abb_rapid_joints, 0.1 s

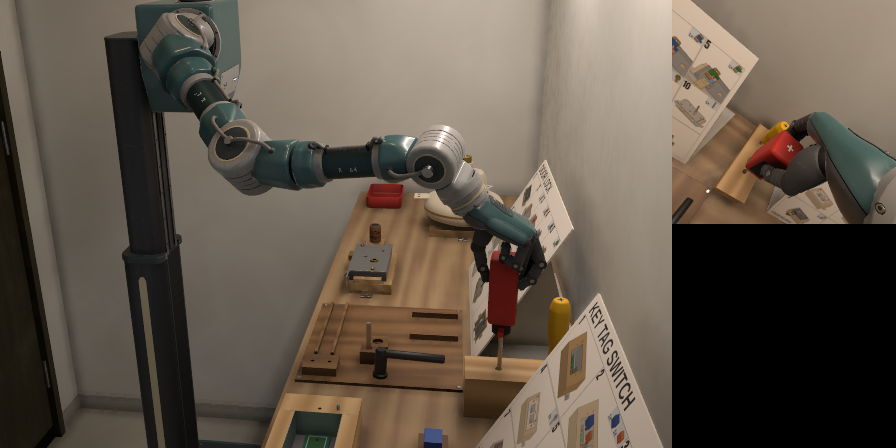R joints 49 46 -19 51 59 -64 -21, 667 -488 224, 2 3 -100, 100 6 2, 34, tips 29 22 124, 22 72 125, 6 70 125, -10 43 56, -22 42 51. Torso joints 890. Base. Camera 578 -1538 693, -15 93 -35, 99 15 -2
MoveAbsJ [49.4,46.1,-18.7,51.3,58.6,-63.8,-21.4], vmax, fine, tool0;
g_MoveTo 34.2;
Set_thumb [29.0,21.9,123.7];
Set_index [22.0,72.3,125.3];
Set_middle [5.5,69.8,124.8];
Set_ring [-10.3,43.3,56.1];
Set_little [-21.9,41.7,50.6];
Set_torso [890.4];
Set_base [0.0,0.0,0.0];

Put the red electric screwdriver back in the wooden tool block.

MoveAbsJ [49.8,44.8,-18.3,46.6,61.1,-62.7,-28.8], vmax, fine, tool0;
g_MoveTo 19.3;
Set_thumb [25.1,51.7,114.6];
Set_index [21.2,55.2,121.2];
Set_middle [5.7,58.5,120.7];
Set_ring [-10.6,42.5,56.0];
Set_little [-21.3,41.5,50.8];
